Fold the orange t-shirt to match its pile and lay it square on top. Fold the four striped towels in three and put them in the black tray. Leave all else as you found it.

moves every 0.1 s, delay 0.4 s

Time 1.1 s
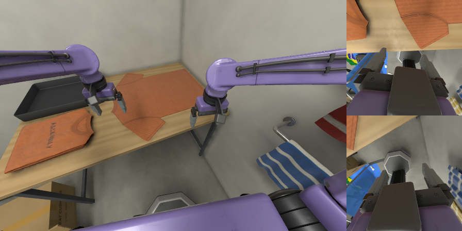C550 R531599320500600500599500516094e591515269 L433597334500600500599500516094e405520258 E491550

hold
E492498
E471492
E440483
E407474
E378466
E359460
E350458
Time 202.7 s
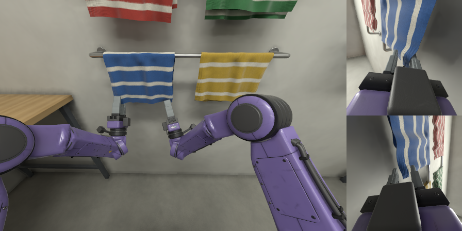C535 R492565368474426563499435424035e543538301 L440560367501424564501564576035e425538279 E490535

hold
hold
hold
hold
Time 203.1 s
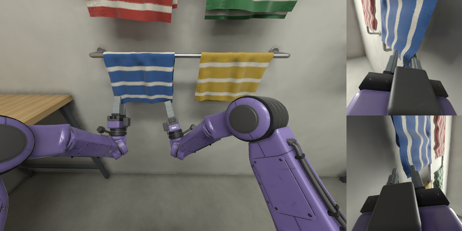C535 R492566369474426562499436424035e543539302 L440560367501424564501564576035e425538279 E490535

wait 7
R500499500
R501498500
R502496500
R503494500
R503492501
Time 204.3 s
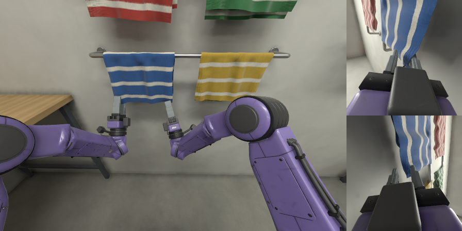C535 R492566369474426562499435424035e543539302 L440560367501424564501564576035e425538279 E490535

R502490500
R501490499
R500491498
R500492496
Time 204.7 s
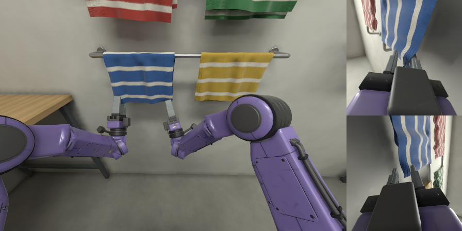C535 R493565369474426562499435424035e543538301 L440560367501424564501564576035e425538279 E490535

R500493494
R500493494
R500493495
R500495497
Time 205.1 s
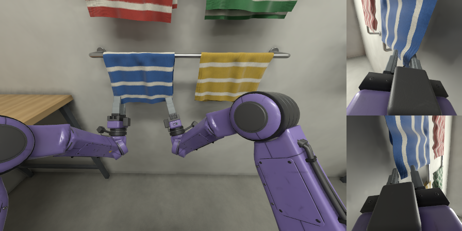C535 R493561369474426562500435424035e543535298 L440560367501424564501564576035e425538279 E490535

R500496498
hold
hold
hold
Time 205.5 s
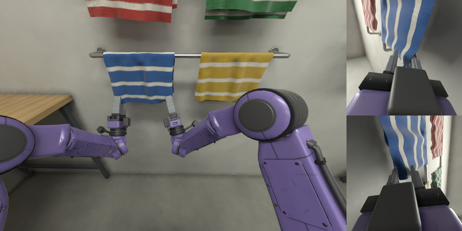C535 R493559367474426563499435424035e544533297 L440560367501423564501564576035e425538279 E490535

hold
R500501500
R500503500
R500505500501501500500
R500507500
R500506498
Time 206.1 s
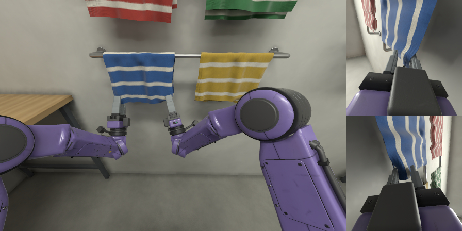C535 R493558367474426562499435424035e544532296 L440560367501424564501564576035e425538279 E490535

R500505496
R500503493
R500501493
R500500494
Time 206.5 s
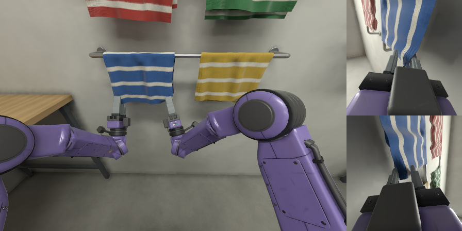C535 R493561366475426562499436423035e544534298 L440560367501424564501564576035e425538279 E490535

R500499496
R500499497
hold
hold
